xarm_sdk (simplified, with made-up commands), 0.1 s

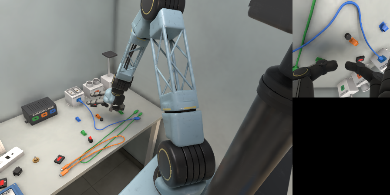R 656 -285 75, 40 -14 -90, 81 52 28, 17, tips 0 -21 157, 30 125 157, 0 19 160, -30 125 157. Base. Camera -37 425 879, 43 -69 -58, -79 -60 12
arm.set_servo_cartesian([656.4, -285.2, 74.8, 162.9, 18.9, 117.1])
arm.set_gripper_position(96)
arm.move_thumb(0.0, -21.2, 157.4)
arm.move_index(30.3, 125.2, 156.6)
arm.move_middle(0.0, 19.3, 159.9)
arm.move_ring(-30.3, 125.2, 156.6)
base.move(0.0, 0.0, 0.0)

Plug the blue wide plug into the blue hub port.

arm.set_servo_cartesian([637.7, -297.3, 70.5, 160.2, 16.4, 107.7])
arm.set_gripper_position(98)
arm.move_thumb(0.0, -20.9, 157.8)
arm.move_index(30.3, 125.2, 156.7)
arm.move_middle(0.0, 18.5, 159.7)
arm.move_ring(-30.3, 125.2, 156.7)
